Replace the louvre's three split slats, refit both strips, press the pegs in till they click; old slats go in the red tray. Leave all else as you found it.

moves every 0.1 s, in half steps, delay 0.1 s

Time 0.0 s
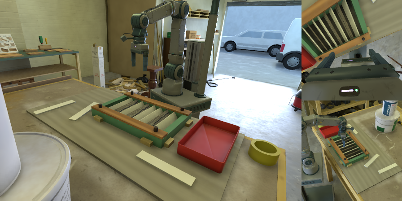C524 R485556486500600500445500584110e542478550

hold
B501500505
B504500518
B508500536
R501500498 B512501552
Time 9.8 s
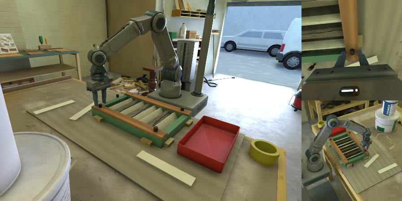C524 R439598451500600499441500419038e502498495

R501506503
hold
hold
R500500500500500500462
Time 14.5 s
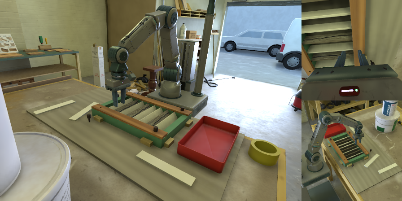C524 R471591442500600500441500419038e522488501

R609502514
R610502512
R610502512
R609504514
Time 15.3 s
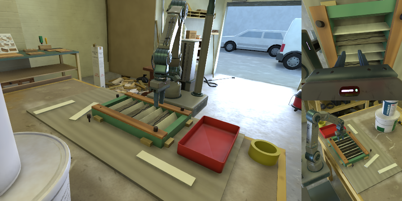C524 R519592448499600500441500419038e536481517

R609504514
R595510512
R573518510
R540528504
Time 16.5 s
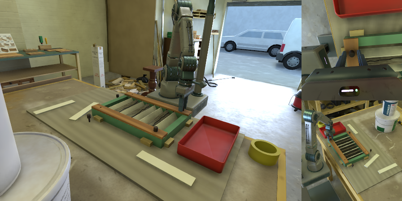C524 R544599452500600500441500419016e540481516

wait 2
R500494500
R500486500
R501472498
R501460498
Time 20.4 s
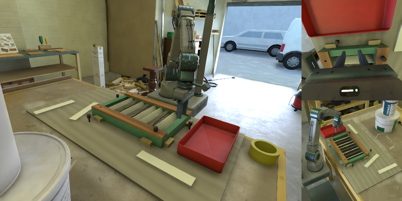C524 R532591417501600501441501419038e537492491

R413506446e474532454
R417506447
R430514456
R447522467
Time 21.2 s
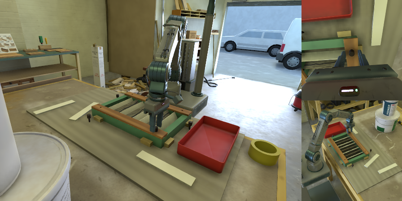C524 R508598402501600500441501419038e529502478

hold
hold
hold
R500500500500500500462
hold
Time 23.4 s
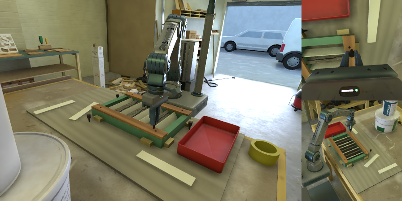C524 R504590399500600501441501419016e526504477

R430528465
R452550476
R478564487497500501500
R493566496e501522480
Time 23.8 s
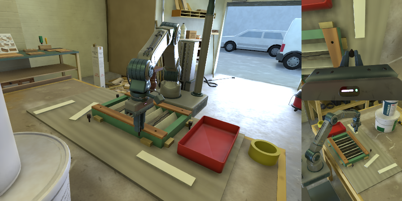C524 R490597392501600501441501419016e519513470

R499550502
R502528501500500500522
R500512500
hold
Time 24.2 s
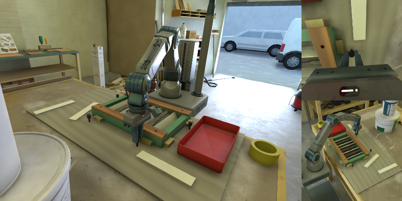C524 R490606392501600500441501419038e519515468

hold
hold
hold
hold
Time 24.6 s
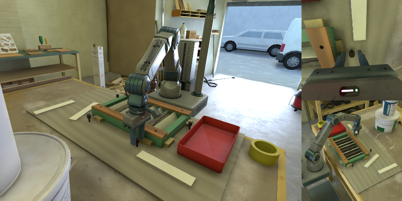C524 R490606392501600500441501419038e519515468

R500482500
R498464504
R492450516
R485448535500500500524
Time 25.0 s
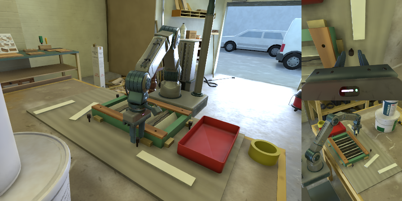C524 R490602393501600500441501419038e520512470

R471460562
R460478585
R454486593
R454488593
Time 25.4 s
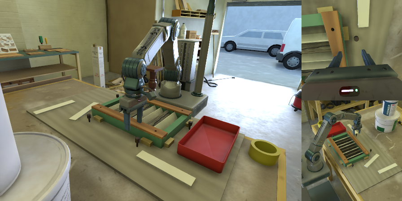C524 R483594407501600500441500419062e518501482

R458492589
R463498578
R478510549
R491522522
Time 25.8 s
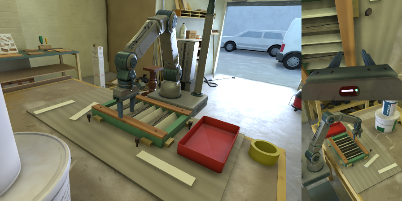C524 R475593425501600500441500419062e516495491

R497518505
hold
hold
hold
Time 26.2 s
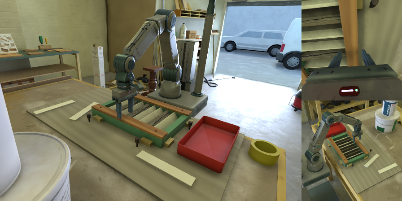C524 R474596426501600500441500419062e515496491

R498512499
R498524499
R498528499
R500524500
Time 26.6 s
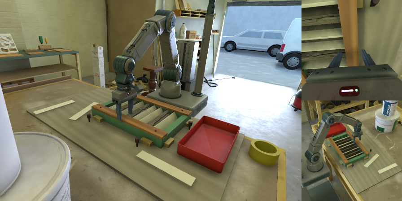C524 R474599426501600500441500419062e514497489

R500514500
hold
hold
R502500501500500500468
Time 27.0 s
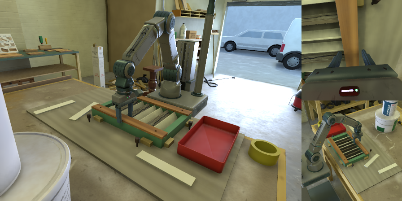C524 R474602426501600500441500419062e514497488

hold
R500500500
hold
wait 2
R500486500
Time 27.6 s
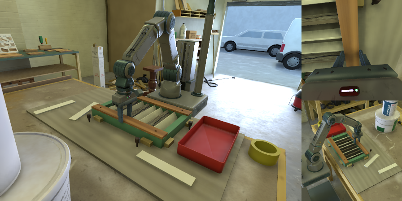C524 R474602426501600500441500419044e514497488

R499470497
R493460487500502500500e509496500
R483462471500504500500
R470478447500506500500
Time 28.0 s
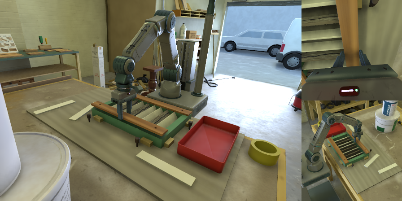C524 R473596424501600500440500420044e515497488

R458492428500508500500
R453500416500510500500
R452500413499510502500
R453500416499510502500
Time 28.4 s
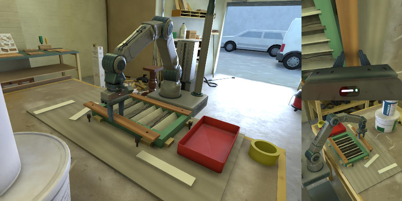C524 R464594408501600501435501424044e508510476

R456504422499508502500
R468520444499506502500
R481536466
R492552485
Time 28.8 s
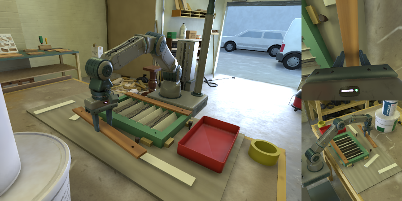C524 R456597394500600501431501428044e501526466

R498562495
R500556500
R500538500500500500500
R499518502
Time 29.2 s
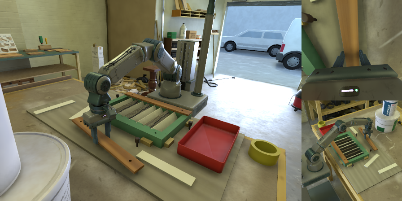C524 R455609393500600500431500428044e500530464

R499506502
hold
hold
R500502500
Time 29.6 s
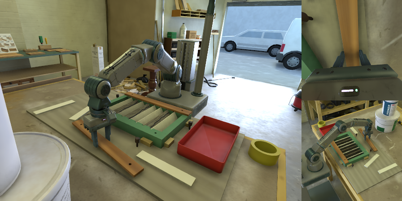C524 R455611393500600501431500428044e500530464

R500506500498500499500
R503508499497500496500
R500508500497500496518
R500506500
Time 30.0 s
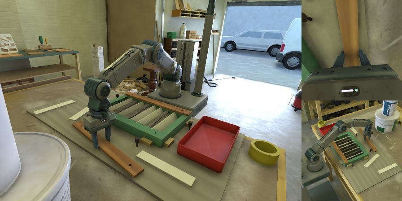C524 R455612393502600499431500428044e499530464

hold
hold
hold
hold
R500482500
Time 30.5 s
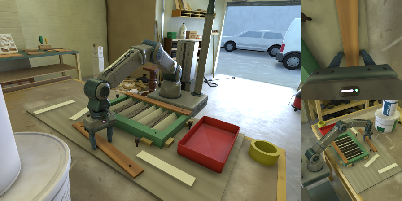C524 R455613393502600499431500428062e499530464

R500460500
R501432503
R504416506e516470513
R516426526e526446524
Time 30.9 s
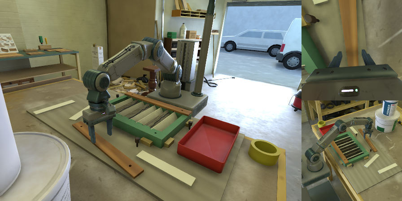C524 R455600393502600499431500428062e501526467

R533452550502498501500
R547476572
R554492585500496500500
R556498588500496500500
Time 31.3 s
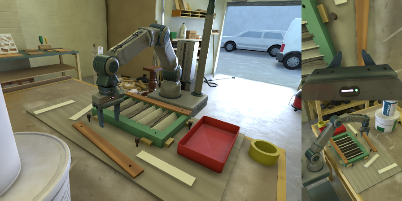C524 R465593407501600499432500426062e509508478

R556496588502496501500
R558498589502496501500
R558498589501496498500
R558498589501496498500
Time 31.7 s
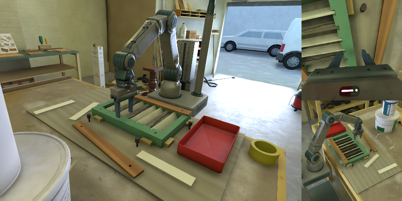C524 R477593427501600499435500424062e518493493

R558498589503496499500
R558498589502496501500
R558498589502496501500
R558498589503496499500
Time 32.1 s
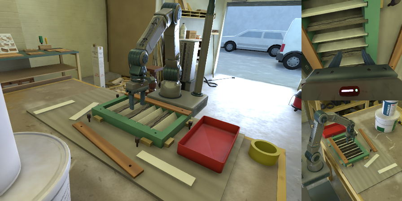C524 R490593446500600499437499422062e525484509

R559498588501496498500
R557496587501496498500
R557496587503496499500
R554500580502496501500
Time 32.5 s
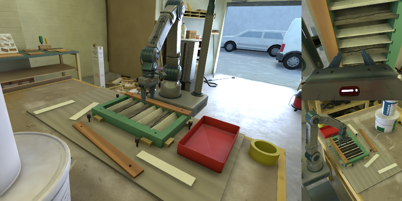C524 R502592465500600500440500420062e532479527

R547504571
R532514547501498498500
R513524522
R502520505
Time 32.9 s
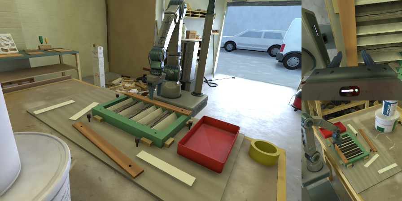C524 R509595476500600500441500419062e535478536

hold
hold
hold
R501512498
